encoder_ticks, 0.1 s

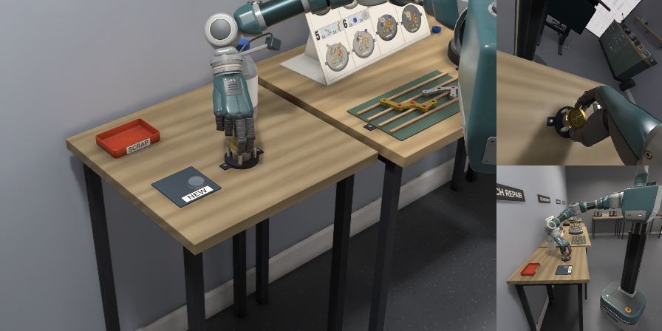R joints 75 58 -96 74 125 -76 -104, 495 -288 47, 0 0 -100, -34 94 0, 38, tips 14 21 124, 24 74 125, 6 74 125, -10 43 56, -22 42 51. Torso joints 673. Base. Camera 275 1134 946, 12 -82 -56, -99 -14 -1
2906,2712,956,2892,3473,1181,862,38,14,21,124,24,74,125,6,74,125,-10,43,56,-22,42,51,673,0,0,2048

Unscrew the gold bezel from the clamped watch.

2925,2616,940,2809,3408,997,618,23,15,35,122,23,66,124,6,68,124,-10,43,56,-22,42,51,673,0,0,2048
